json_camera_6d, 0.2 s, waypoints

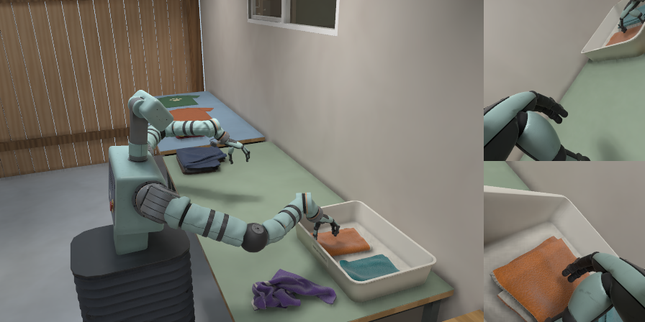R 322 289 1558, 7 91 40, 93 -20 30, 70, tips 13 -2 104, 18 80 105, 3 80 105. L -11 -2 1870, 17 91 38, -99 17 4, 59, tips 13 -3 105, 18 -75 106, 4 -75 105. Base. Camera 939, -3 -92 -38
{"right": {"position": [0.322, 0.289, 1.558], "rotation": [-0.353, -0.356, 0.865, 0.933, -0.202, 0.297], "gripper": 0.070, "thumb": [0.013, -0.002, 0.104], "index": [0.018, 0.080, 0.105], "middle": [0.003, 0.080, 0.105]}, "left": {"position": [-0.011, -0.002, 1.870], "rotation": [0.028, 0.383, -0.923, -0.985, 0.167, 0.039], "gripper": 0.059, "thumb": [0.013, -0.003, 0.105], "index": [0.018, -0.075, 0.106], "middle": [0.004, -0.075, 0.105]}, "base": [0.000, 0.000, 0.000]}

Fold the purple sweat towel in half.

{"right": {"position": [0.322, 0.263, 1.548], "rotation": [-0.353, -0.356, 0.865, 0.933, -0.202, 0.297], "gripper": 0.069, "thumb": [0.013, -0.002, 0.104], "index": [0.018, 0.080, 0.105], "middle": [0.004, 0.081, 0.106]}, "left": {"position": [-0.012, -0.002, 1.870], "rotation": [0.028, 0.382, -0.924, -0.985, 0.168, 0.039], "gripper": 0.060, "thumb": [0.013, -0.003, 0.105], "index": [0.017, -0.075, 0.105], "middle": [0.004, -0.075, 0.105]}, "base": [0.000, 0.000, 0.000]}
